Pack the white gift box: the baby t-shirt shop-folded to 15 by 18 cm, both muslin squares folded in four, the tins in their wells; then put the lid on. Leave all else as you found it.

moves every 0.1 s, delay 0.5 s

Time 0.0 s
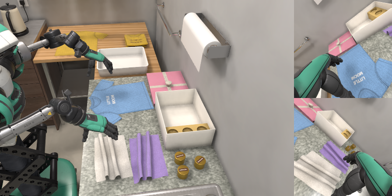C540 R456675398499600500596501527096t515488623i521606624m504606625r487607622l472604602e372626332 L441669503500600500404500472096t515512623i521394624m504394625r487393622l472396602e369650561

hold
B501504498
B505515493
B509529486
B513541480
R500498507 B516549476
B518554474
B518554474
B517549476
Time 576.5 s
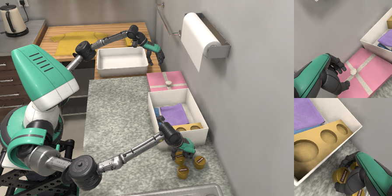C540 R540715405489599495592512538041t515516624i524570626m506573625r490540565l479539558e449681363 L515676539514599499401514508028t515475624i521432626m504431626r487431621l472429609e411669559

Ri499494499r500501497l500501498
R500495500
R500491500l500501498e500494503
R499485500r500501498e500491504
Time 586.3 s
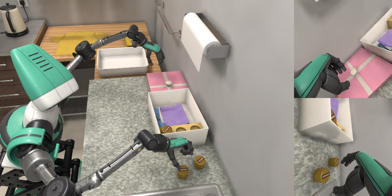C540 R540698388549582470560493579068t515505624i524588626m506588626r490540566l478539559e434683342 L515675539514599499401514508028t515475624i521432626m504431626r487431621l472429609e411668559

hold
R500503499
R500507499
R500510499
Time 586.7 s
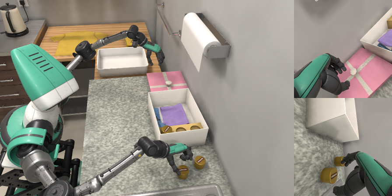C540 R541707388549582470561493579068t515505624i524588626m506588626r490540566l478539559e433686341 L515676539514599499401514508028t515475624i521432626m504431626r487431621l472429609e411668559

R500511499
R500512499
R500512500
R500510500
R500508500
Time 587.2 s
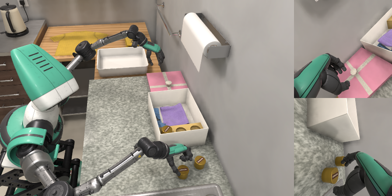C540 R540708388549582470560493579068t515505624i524588626m506588626r490540566l478539559e433686341 L515676539514599499401514508028t515475624i521432626m504431626r487431621l472429609e411668559

hold
R499501500
hold
hold
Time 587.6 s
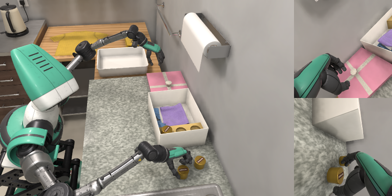C540 R541714388549582470560493579068t515505624i524588626m506588626r490540566l478539559e433688340 L515676539514599499401514508028t515475624i521432626m504431626r487431621l472429609e411668559

Rt500503500m500497500
Rt500505500i500497500m500495500
Rt500505500m500495500
Rt500505500m500495500
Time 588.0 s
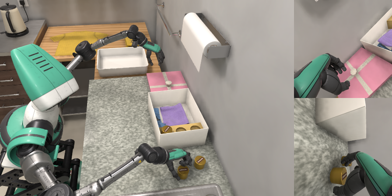C540 R541716388549582470560493579068t515505624i524588626m506588626r490540566l478539559e432689340 L515676539514599499401514508028t515475624i521432626m504431626r487431621l472429609e411668559

Rt500504500i500497500m500495500
Rt500504500m500495500
Rt500504500i500497500m500495500
Rt500504500i500496500m500494500
Rt500504500m500494500
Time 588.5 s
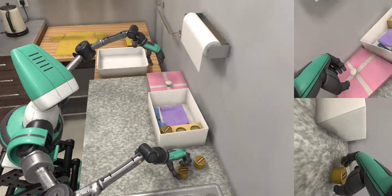C540 R541716388549582470560493579061t515509624i524586626m506584626r490540566l478539559e432689340 L515676539514599499401514508028t515475624i521432626m504431626r487431621l472429609e411668559

Rt500504500i500496500m500494500
Rt500499500i500495500m500499500
Ri500494500
R500500499i500494500m500500499
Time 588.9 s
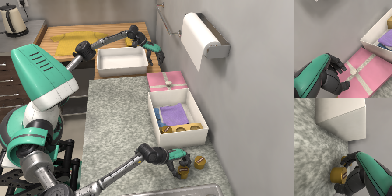C540 R541716388549582470560493579052t515513624i524583626m506578626r490540566l478539559e432689340 L515676539514599499401514508028t515475624i521432626m504431626r487431621l472429609e411668559

Ri500493499
Ri500493500
Rt500504500i500497500m500498500
Rt501512499i499496499m500495499r500501498l501500499
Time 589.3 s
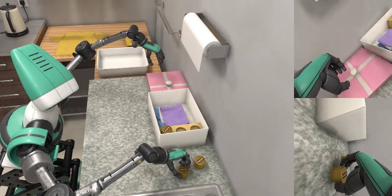C540 R541716388549582470560493579046t515514625i524577626m506574626r490540566l478539559e432689340 L515676539514599499401514508028t515475624i521432626m504431626r487431621l472429609e411668559

Rt501519497i499493498m500492498r500500497l501500497
Rt502520497i499492498
Ri499489498m500491498r500500497
Rt501516498i499490498m500492498r500500497l501501498
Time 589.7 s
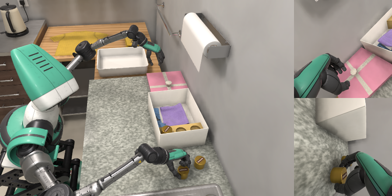C540 R541716387549582470560493579045t515513625i524571626m506574625r490540566l478539559e432689340 L515676539514599499401514508028t515475624i521432626m504431626r487431621l472429609e411668559

Rt501513498i499492498m500493498l501501498
Rt501514498r500500497l500501498
Rm499494498l500500498
R499496500i499493499r500501497l500500498
R500492500e500493501
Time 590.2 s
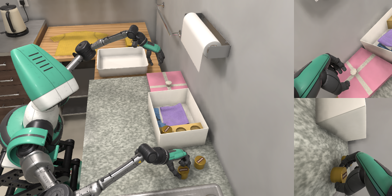C540 R541716387549582470560493579041t515516624i524572626m507572625r490540563l479539556e432689340 L515676539514599499401514508028t515475624i521432626m504431626r487431621l472429609e411668559

R500486500r500501498l500501498e501492502
R500480501
R499475501t501515498i499492499r500501499
R500472502t501517497i499491498m500493498l500501499
R501468505t502519497i499490498m500492498r499501499
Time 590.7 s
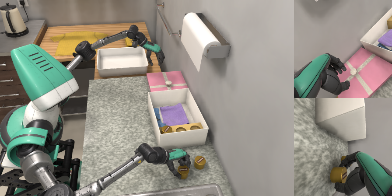C540 R541716387549582470561493579042t515515624i524572625m506572625r490540559l479540553e432689340 L515676539514599499401514508028t515475624i521432626m504431626r487431621l472429609e411668559

R503466510500499500500t502520497r499501499
R504468514r499501499
R505472517500499500500
R505475521500498500500e512486518
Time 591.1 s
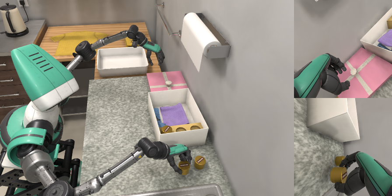C540 R541706388549582470560493579042t515515624i524572626m506572625r490541557l478541551e433686341 L515676539514599499401514508028t515475624i521432626m504431626r487431621l472429609e411668559

R505478526500497500500e512485521
R506481531500496499500e512486522
R508488533499496500500
R509491534500496500500
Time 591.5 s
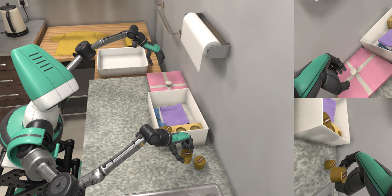C540 R542693392549582471560493580041t515516625i524571626m506572625r490542556l478542551e437681346 L515676539514599499401514508028t515475624i521432626m504431626r487431621l472429609e411668559

R509495533500496499500
R510498533500497499500
R511500534500497500500
R513501533500497500500
